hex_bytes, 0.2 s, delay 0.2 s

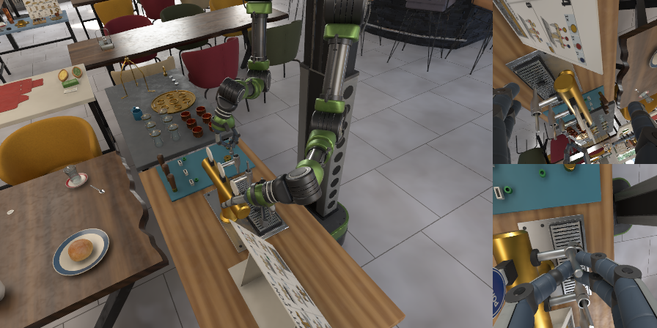R -127 747 985, 13 99 11, 89 -16 43, 0, tips 0 -9 145, 12 9 147, -12 5 145. L -52 710 614, -37 84 40, -93 -35 -11, 126, tips 0 75 146, 12 -74 147, -12 -74 147. Base. Camera 1003, -5 66 75, 100 8 0

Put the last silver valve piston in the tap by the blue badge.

80A802800800800800FFF800800800800800800800800800800800800800800800000800800800800800800800800800800800800
